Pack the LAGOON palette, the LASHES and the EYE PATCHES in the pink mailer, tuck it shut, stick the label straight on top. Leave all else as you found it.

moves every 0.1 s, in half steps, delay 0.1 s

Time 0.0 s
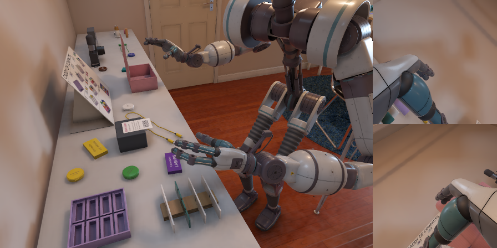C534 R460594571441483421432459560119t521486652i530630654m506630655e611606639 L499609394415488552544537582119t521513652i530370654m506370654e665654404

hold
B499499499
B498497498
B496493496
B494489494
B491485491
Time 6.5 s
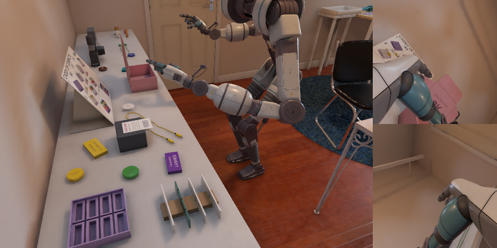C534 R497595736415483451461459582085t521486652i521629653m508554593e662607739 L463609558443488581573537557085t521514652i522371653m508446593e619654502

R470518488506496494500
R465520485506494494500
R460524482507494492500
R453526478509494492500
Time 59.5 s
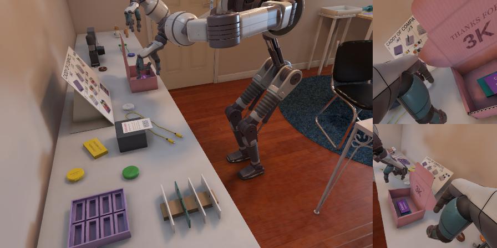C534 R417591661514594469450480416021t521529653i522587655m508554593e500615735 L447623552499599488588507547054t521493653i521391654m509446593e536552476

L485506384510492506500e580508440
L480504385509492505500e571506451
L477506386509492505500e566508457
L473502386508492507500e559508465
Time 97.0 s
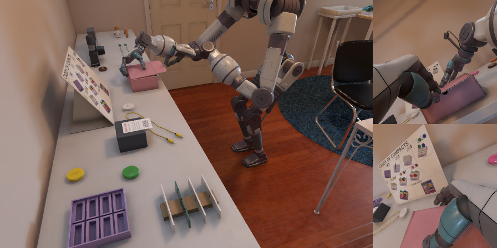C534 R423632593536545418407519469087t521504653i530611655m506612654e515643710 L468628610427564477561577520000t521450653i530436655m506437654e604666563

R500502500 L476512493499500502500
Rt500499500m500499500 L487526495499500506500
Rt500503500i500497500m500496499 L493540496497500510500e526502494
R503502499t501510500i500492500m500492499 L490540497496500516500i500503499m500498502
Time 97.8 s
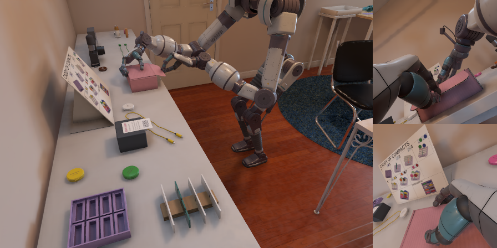C534 R422632593535545418407518469068t522521653i530603655m506615654e515642710 L462639609419552473549585516000t521451653i530436655m506441651e612667564

R501498498503500490500i499511499m500495500 L486516497493500521500e504500498
R498498499503500490500i499506499m500492500 L484514496493502521500m500495503
R498498499502500488500i500500499m500490500 L485510494494502519500t501494498i499504499m500496503
R498496499503500483500i500497500m499488500 L488506493494500519500m500496503
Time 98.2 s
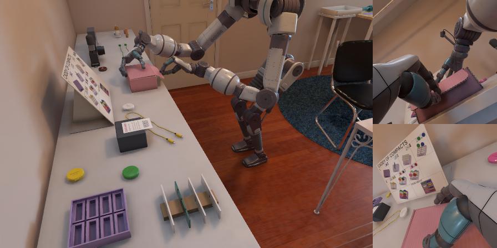C534 R422631593538545419407523470092t521505653i529615654m507618654e513641709 L460641608412538471536592512000t521450653i530435655m506442651e613667563

R499494497504500481500m499487500 L487500495495500518500i499505499
R499494497505502480500m499486500 L487500495495500518500i500504498
R497492498505502480500m499487500 L487494495497500514500t501493498i500505498
R496492500503500479500m499488499 L489488496t501492498m500497502
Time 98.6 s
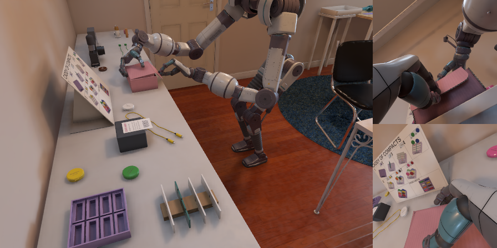C534 R421630593542542419411535471088t521504653i529612654m506613655e510638707 L458641608408526470525597508000t521450653i530436655m506441652e611666562

R496492500502500480500 L489482496t501491497i500506498
R496494500502502480500 L490480497t501490497m500498501
R494494499505502480500m500494500 L489476496
R492494498503502479500m500495500 L487472495499502497500t501490497i499507497
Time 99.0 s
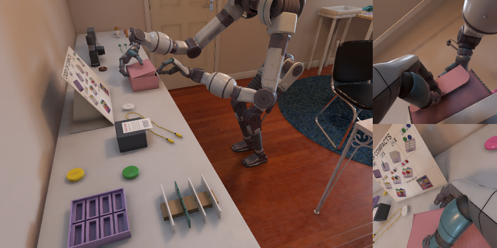C534 R420629592547537420416547473085t521504653i529612654m505608654e507634705 L456638607408524470523597508000t521449653i531436655m506439653e609666562

R492492498501502478500m500496500 L487468495500502496500t501489496m500501500
R494494499502504476500m500497500 L487466495502500497500t502488495i499509496m500502499
R494492499503504479500m500497500 L482464495503500495500t502487495i499510496
R493494501503504479500m500497500 L479464493502500492500t502486495i499511496m500502499
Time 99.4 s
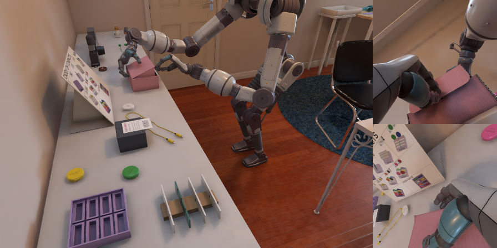C534 R418627592551530419424560475086t521504653i529612654m506609655e504630702 L454631606408527470526596509000t521449653i530436654m506440653e606666563

R491496500503504479500m500497500 L477464492502500492500t502485495
R492494498502504480500 L475464491502500492500t502484494i499511495m500502499e468492500
R495494497502502485500 L475468491503500490500t502483494i499512495e465490496
R498496499500502491500m500495499 L477476492502498488500t503482493m500503499
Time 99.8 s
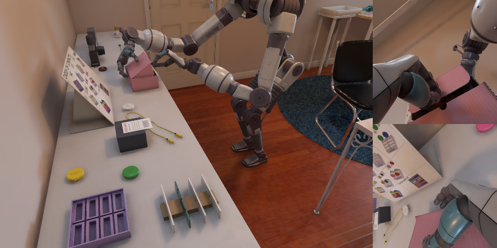C534 R417627592553525419433571478087t521504653i529612654m506612655e501627699 L449624605410533471531594510000t521449653i530437654m506440652e600665563

L477484492503498486500t503481493i499513495
L479484493503500486500i499512495m500502499
L482486495504500489500t503484494i499510495m500501499
R502498501502500501500 L487488495502500492500t502493497i500502498m500496500
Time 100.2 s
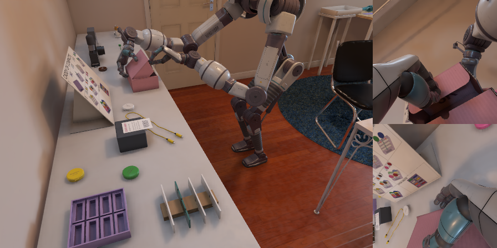C534 R416627592553523418434572478087t521504653i529612654m506612654e501627699 L445621603414542472540591513000t520448653i530437654m506440653e594663563

R502498501501498503500 L490490497t501503500i500494500m500491502
R504498500500498504500 L492488498501500498500t501507501i500493501m500490502
Rm499495500 L494490499501500498500
Rt498500501 Li500494502m500496501
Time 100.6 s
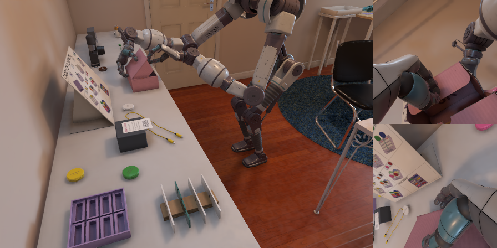C534 R417627592553525419433571478087t524504653i529612654m506611654e501628700 L443619603415545473543589514000t521453653i530434654m506431654e592662563

Rt497500501 Li500493501m500497501
Rt496500500 Li501493501m500497501
Li501492502
Rt495500499 Lt500502500i501492502m500495501
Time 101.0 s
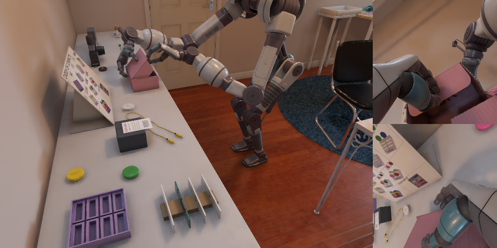C534 R417626592553525419433571478087t523504654i529612654m506611654e501627699 L443619603415545472543589514004t521455653i530431653m506430654e592662563

Rm500496500 L497496498500500504500t500503500i500491502m500495501
R503500499501500503500m500497500 L494492499499500506500t500502500i500491502
R503500499500500504500t495500500 L492492498498500508500t500503500i500489502m500494501
R504502500t494500500 L490490497498500508500t500502500m500496501
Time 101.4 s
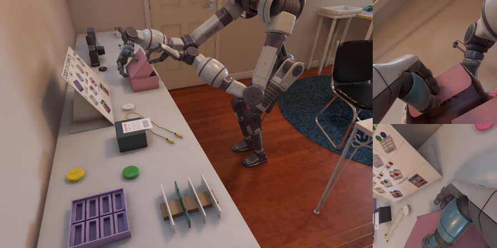C534 R417626592552525419432570478086t523504653i529612654m506611654e501628700 L443618603414543472541590513011t521457653i530427654m506425655e592662563

R504504500500498504500 L491492495498500508500t500504500i500488501m500493500
Rt493500499 L491490495498500508500t500502500i500490501m500496500
R504504500500498504500t492499499m500498500 Lt500504500i500487501m500492500
R504504500502500505500t491499499 L493494496m500494501
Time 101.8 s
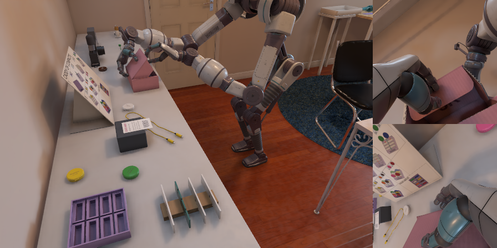C534 R417626592553525419432569477086t525505653i529612654m506611655e502628700 L442616603412538472536593512018t521461653i530423654m506421654e592662564

R505506498501500507500t489499499 Lt500506500i500485502m500491501
R505506498501498507500 Lt500503500
R507508499501498507500t487498499m500499500 L495496497t500505500i500483502m499490502
R507510499501498507500t485497499 Lt501503500i500485502m499493502
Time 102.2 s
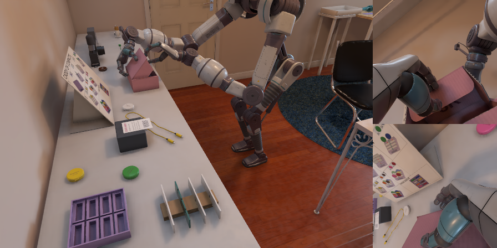C534 R417626592552527419430568477084t526506653i529612654m506610655e502628700 L442615603412538472536593512029t521466653i530418654m506415654e592662564

R508510498501498507500m500500499 L493496496t501506500i500482501m499490501
R508512498500498509500t488499499i500498500m500499499 L491496495t500503500i500485501m500493501
R511514497499498513500t488499499 L490502494501498498500t500505500i500482501m500490501
R513516498501496519500t491501500i500497501 L490510494502498497500t500503500i500485501
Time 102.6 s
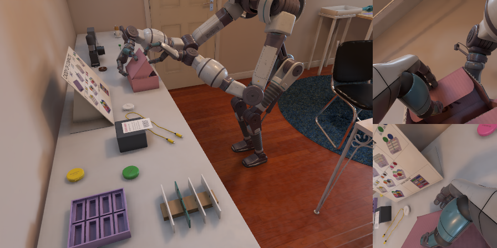C534 R417625592552527419428566476083t529507654i529611654m506610654e502629701 L442615603412537472536593511040t521471653i530410654m505410654e592662564

R513518498500496521500t491504500i500495501m500498501 L490518494501500494500t500506500i500482501m501489502
R512520495499496522500t489504500 L488520493501500494500t500503500i501485501e493496492
R511522493501498523500t487509500i500493500m500495500 L486518492501500494500t500506500i501484500m501490501
R514524492501498523500t485511500i500493500m499492500 L483516493t500504500m501493501
